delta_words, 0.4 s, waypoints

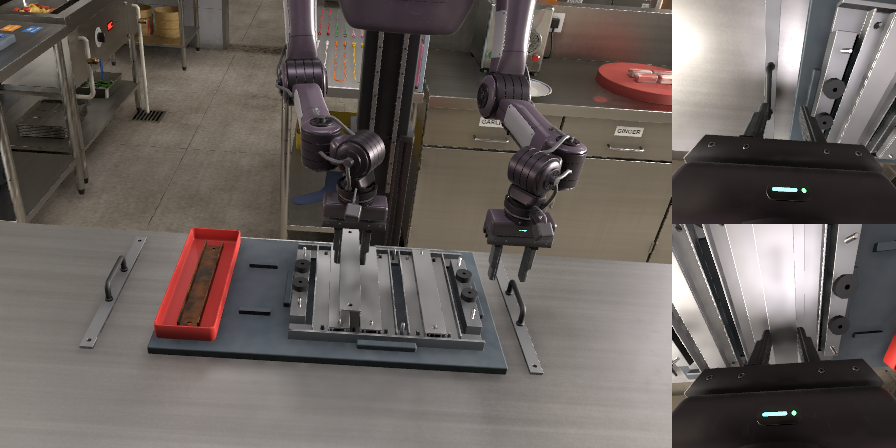R 70 656 958, 0 100 1, -100 0 1, 35. L 356 656 932, 0 100 0, -100 0 1, 44. Base. Camera 739, 3 52 85, 100 -7 0

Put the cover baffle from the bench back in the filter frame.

R right 89 down 9 near 1 tipaway 0 close 35 L right 28 down 12 near 4 tipaway 0 B500500500
